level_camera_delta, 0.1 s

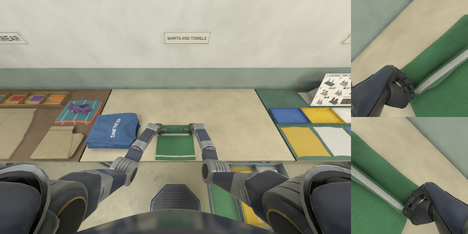R 125 855 444, 1 99 -14, -6 14 99, 1, tips 19 40 124, 21 56 126, 4 54 124, -13 50 122, -28 52 109. L -124 856 443, -1 99 -14, -5 -14 -99, 1, tips 15 -41 123, 21 -57 125, 4 -58 125, -12 -52 122, -27 -54 109. Base. Head 0 54. Camera 1684, 0 82 58, 100 0 0

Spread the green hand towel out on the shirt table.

R500500500500500500499t498513495i499491497m500499500r500502500l500502500 L500500500500500500499t502488496i500508497m501504498r500499500l499498501 B500500500 E501500
